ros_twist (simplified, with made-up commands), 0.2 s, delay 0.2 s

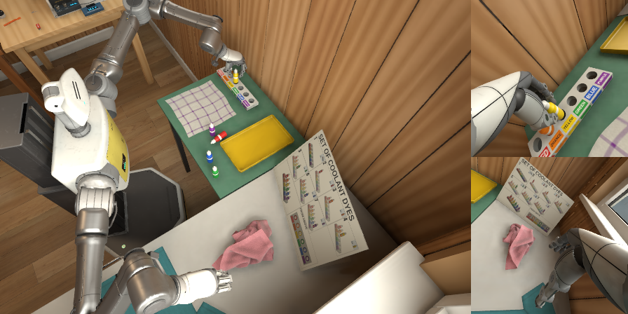R 377 -560 233, 0 0 -100, 100 0 0, 104, tips 9 -10 133, 25 112 135, 7 113 135, -11 113 131. L 666 333 78, 0 1 -100, -100 1 0, 19, tips 16 -33 134, 26 -67 136, 6 -68 135, -11 -47 60. Base. Camera 444 -666 1154, 10 46 -88, 98 -22 0

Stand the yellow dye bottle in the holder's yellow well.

right_twist: {linear: {x: 0.000, y: 0.000, z: 0.000}, angular: {x: 0.00, y: 0.00, z: 0.00}}
right_gripper: {position: 0.104}
right_thumb: {thumb_x: 0.000, thumb_y: 0.000, thumb_z: 0.000}
right_index: {index_x: 0.000, index_y: 0.000, index_z: 0.000}
right_middle: {middle_x: 0.000, middle_y: 0.000, middle_z: 0.000}
right_ring: {ring_x: 0.000, ring_y: 0.000, ring_z: 0.000}
left_twist: {linear: {x: 0.001, y: -0.001, z: -0.036}, angular: {x: 0.00, y: 0.00, z: 0.00}}
left_gripper: {position: 0.004}
left_thumb: {thumb_x: 0.005, thumb_y: 0.030, thumb_z: 0.010}
left_index: {index_x: 0.001, index_y: -0.020, index_z: 0.005}
left_middle: {middle_x: 0.001, middle_y: -0.009, middle_z: -0.001}
left_ring: {ring_x: 0.000, ring_y: 0.000, ring_z: 0.000}
cmd_vel: {linear: {x: 0.000, y: 0.000}, angular: {z: 0.00}}
